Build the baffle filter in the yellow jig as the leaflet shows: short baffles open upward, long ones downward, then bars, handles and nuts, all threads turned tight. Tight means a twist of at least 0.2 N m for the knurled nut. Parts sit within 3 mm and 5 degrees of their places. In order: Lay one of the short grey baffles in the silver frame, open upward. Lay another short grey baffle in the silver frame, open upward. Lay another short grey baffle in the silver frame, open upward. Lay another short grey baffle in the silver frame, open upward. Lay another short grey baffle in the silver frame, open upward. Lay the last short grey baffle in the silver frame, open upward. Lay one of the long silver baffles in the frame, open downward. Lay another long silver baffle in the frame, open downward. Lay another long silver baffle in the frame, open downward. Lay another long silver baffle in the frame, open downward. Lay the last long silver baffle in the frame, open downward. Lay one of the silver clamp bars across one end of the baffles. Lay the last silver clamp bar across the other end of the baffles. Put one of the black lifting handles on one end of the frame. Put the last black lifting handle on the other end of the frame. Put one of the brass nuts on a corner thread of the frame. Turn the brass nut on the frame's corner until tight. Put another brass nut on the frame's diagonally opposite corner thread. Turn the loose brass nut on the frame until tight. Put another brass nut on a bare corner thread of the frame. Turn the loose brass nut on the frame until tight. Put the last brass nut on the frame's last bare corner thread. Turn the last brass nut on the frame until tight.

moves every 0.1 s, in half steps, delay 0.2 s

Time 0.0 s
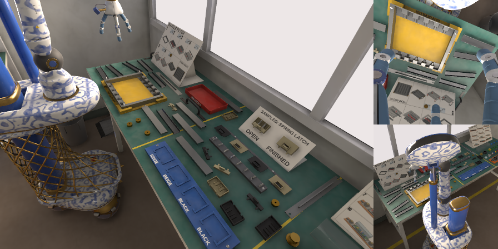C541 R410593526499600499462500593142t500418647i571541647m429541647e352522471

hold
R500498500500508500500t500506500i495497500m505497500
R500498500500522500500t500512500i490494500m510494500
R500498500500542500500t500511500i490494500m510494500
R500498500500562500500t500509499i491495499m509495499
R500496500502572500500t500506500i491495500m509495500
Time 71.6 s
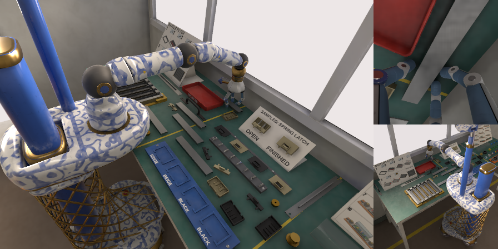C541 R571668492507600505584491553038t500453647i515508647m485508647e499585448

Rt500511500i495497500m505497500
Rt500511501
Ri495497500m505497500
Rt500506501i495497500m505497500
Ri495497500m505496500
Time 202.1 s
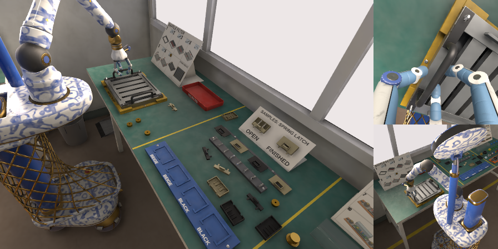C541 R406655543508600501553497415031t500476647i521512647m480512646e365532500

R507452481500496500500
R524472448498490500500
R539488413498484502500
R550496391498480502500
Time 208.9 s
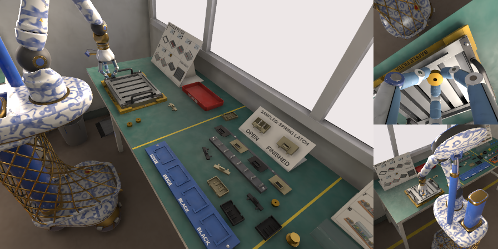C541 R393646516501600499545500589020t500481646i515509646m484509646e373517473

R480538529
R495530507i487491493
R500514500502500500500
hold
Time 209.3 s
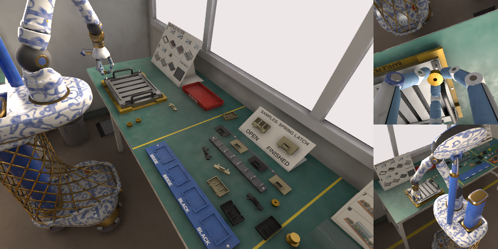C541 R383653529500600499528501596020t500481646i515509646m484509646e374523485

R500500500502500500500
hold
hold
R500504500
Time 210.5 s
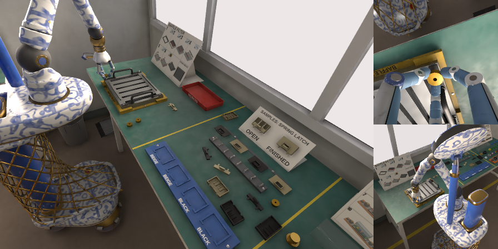C541 R383656530500600500528500596020t500481646i516509646m484509646e375525487

R500508500
R500508500
R500506498500506500500
R500504498500538500500
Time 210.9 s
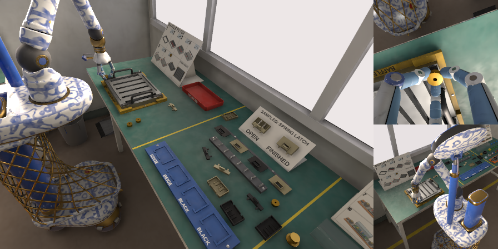C541 R383658530500600500528500596020t500481646i516509646m484509646e375526488

R500504498500574502500
R500504500500594502500t500512494i487490492m513489492
R500504498500600500500
R500504498500600500500
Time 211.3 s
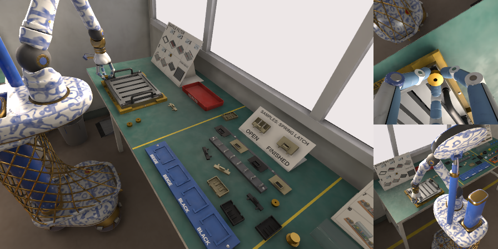C541 R383658530500600500559500581020t500482646i516509646m485509646e372526489

R500504498500600500500
R500504498500600500500
R500504498500592500500i486491493m511489493
R500504500502558500500
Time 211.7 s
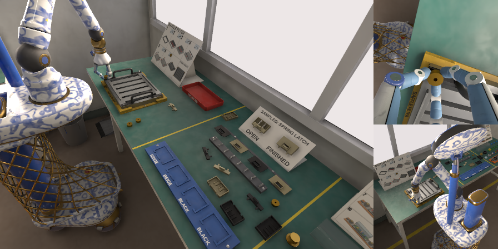C541 R383658529500600500595500530020t500482646i516508646m485509645e367526491

R500504500502524500500
R500504500500506500500
hold
hold
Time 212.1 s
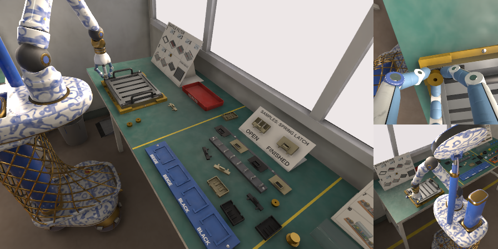C541 R383658529500600501599500487020t500481646i516508646m485509645e364526492

Rt500509496i489494495m509491495
Rt500503499i496498499m503497499
Rt500499500i501500500m499500500
R498500500t500499500i501500500m499501500
R498494500
R500482498
R500472498500492500500
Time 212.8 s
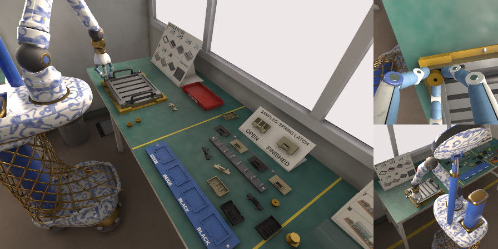C541 R383659529500600500599500487024t500480646i518509646m484510646e364526492

R498474500500452500500m501499499
R498484500500408500500i500500499m500499500
R502494500498386498500i501501500m499500500
R502498500498382498500t500499501i501502501m498501501
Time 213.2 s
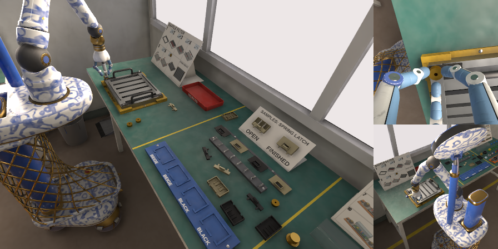C541 R383654529500600500600500510023t500480646i518509646m484510645e365523488

R500498500500382500500i501502501m498501501
R500498500500382500500
R500500500500382500500t500499500
R498500500500382498500
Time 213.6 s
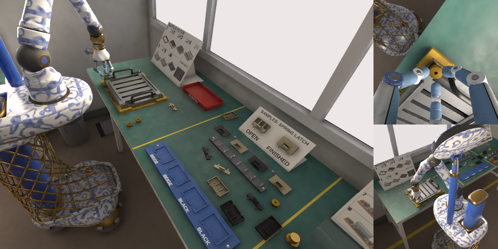C541 R383653529500600500557500582026t500479647i519510647m482510646e371523485

R500500500500382498500
R500500500498390500500
R500500500498430500500
R500500500500474500500
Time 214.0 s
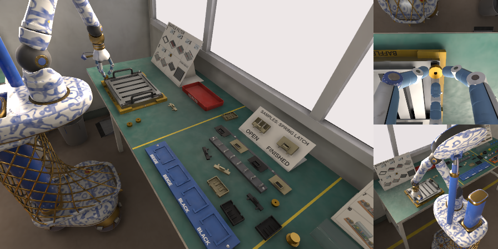C541 R383653529501600500485500599027t500478647i519511647m482511646e376523484

hold
hold
R500500500500452500500t500503500i498499500m502499500
R500500500500402500500t500508500i493496500m507496500
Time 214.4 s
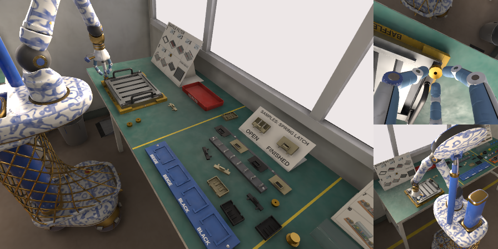C541 R383653529500600500455500589027t500478647i519511647m482511646e379524483

R500500500500380498500t500503499i496498498m504498498
R500500500500378498500t500514493i482490490m518490490
R500500498500378498500t500504500i497498500m503498500
R500500500500380500500t500501502
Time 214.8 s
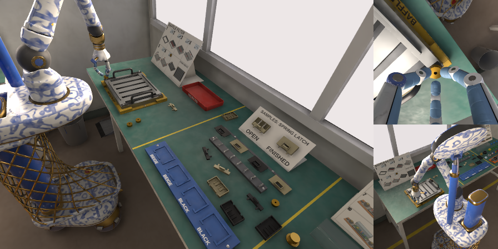C541 R383653529500600500409500542015t500484646i513508645m487508645e385525481

R500500500500380500500t500498503i503502504m497502504
R500500500500386500500t500508497i490495495m509495495
R500500498500428500500t500521487i475486481m525486481
R500502500500472500500t500502499i497499499m503499499
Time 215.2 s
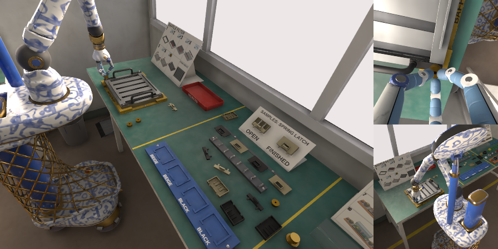C541 R383653529500600500410500457007t500488646i510506646m490506646e394529478

R500508500t500502499i496498498m504498498
R500516500500508500500t500496502i504502502m496502502
R500512500500550500500t500499500i501500500m499500500
R500506498500592500500t500499501
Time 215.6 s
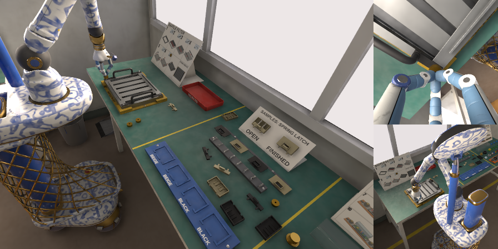C541 R383654529500600500422500438000t500491645i507503644m494503644e395530478

R500506498500614500500t500505498i492496496m508496496
R500506498500620502500t500512494i484491490m516491490
R500506498500620502500t500517491i478488484m522488484
R498504498500620502500t500515492i481489486m519489486
